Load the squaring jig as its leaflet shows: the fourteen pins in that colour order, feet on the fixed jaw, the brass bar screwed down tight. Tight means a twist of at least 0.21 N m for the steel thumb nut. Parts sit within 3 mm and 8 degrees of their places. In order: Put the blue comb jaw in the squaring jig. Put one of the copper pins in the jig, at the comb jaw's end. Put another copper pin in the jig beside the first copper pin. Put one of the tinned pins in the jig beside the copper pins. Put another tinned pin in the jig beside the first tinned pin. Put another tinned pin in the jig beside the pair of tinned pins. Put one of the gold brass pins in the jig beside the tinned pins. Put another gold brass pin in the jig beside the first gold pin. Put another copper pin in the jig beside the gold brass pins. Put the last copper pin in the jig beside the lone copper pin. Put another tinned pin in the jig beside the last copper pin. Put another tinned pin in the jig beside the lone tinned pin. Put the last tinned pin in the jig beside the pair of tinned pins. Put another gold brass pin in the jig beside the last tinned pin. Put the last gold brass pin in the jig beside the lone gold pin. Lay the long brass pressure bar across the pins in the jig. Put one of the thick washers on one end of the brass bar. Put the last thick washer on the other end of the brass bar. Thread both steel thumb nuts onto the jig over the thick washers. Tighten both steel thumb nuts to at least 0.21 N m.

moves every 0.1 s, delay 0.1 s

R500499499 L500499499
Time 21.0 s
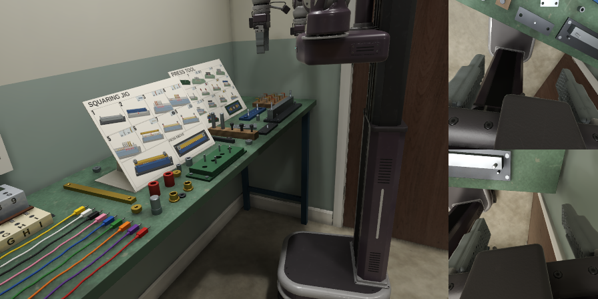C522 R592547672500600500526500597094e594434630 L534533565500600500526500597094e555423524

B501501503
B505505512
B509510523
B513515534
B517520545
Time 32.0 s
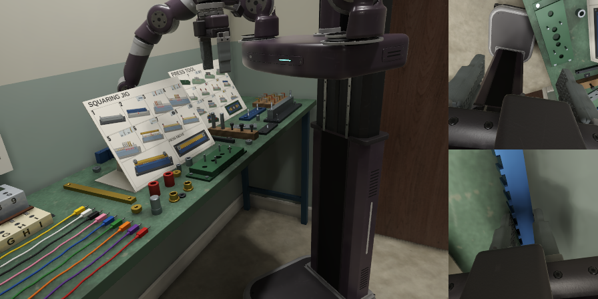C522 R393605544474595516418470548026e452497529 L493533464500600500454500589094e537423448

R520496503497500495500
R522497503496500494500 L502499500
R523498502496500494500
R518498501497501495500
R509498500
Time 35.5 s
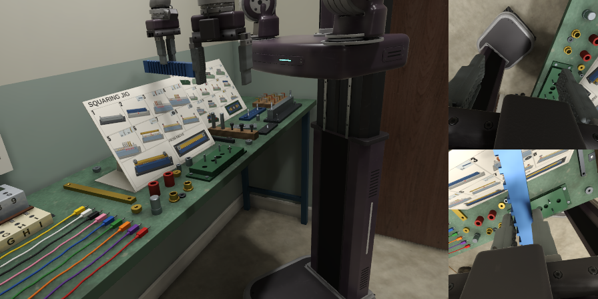C522 R453530514499600502576500565024e500422516 L498533414500600501410500544094e540421426

R519497485499533500500
R512497490500520500500
hold
hold
hold
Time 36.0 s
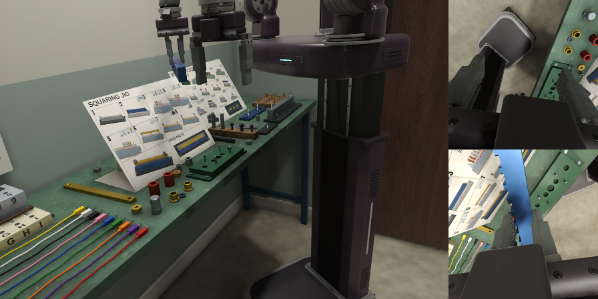C522 R461531508499600502597500523024e505421515 L499533414500600501410500544094e540421426

hold
hold
L503499500
R502498501 L503499500
R502498501 L503499500
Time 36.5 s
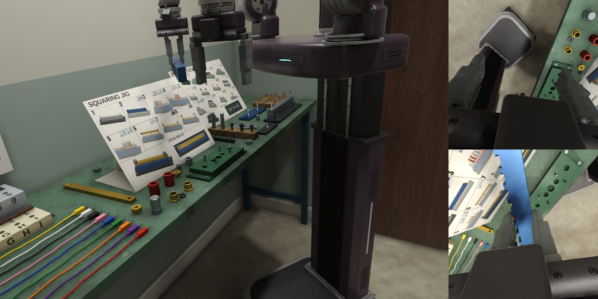C522 R460531508499600501597500524024e505421515 L499533414500600501410500544094e540421426

hold
hold
hold
B497497495
B490492486
B481486475
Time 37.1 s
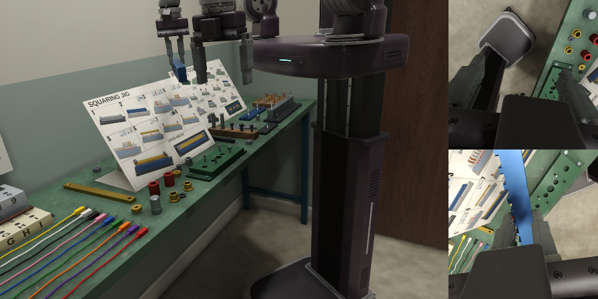C522 R461531509499600502597500523024e505421516 L499533415500600501410500545094e541421427

B473481464
B467476454
B461472446
B455469439
B450466434
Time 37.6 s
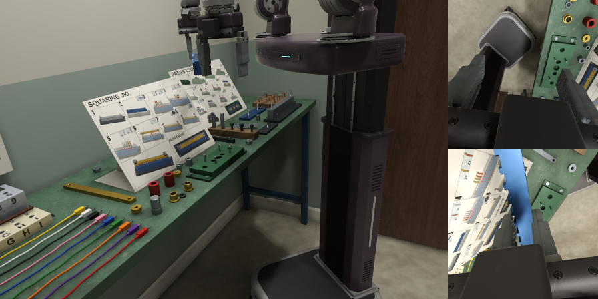C522 R475531541500600502600500508024e521420541 L499533442500600501418500557094e542421448

B447464429
B446463426
B446463426
B446463428
R501497497500500500500 B448465430
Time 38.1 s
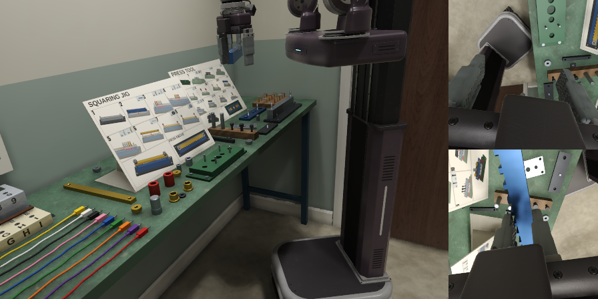C522 R513531593500600501598500481024e556420580 L509533492500600500437500578094e552421485

B451467434
B456469441
B462473448
R499497498 B468478456
B475482466
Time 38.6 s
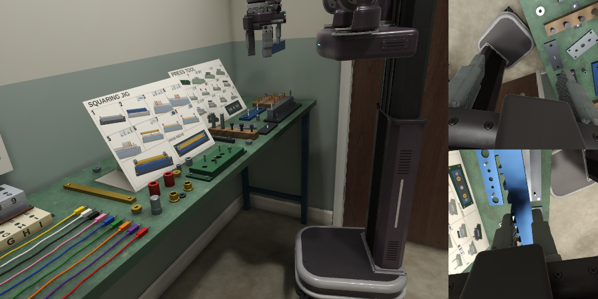C522 R557531629500600501591500458024e595421606 L529533531500600500457500590094e568421514

B483487477
B492493488
hold
hold
hold
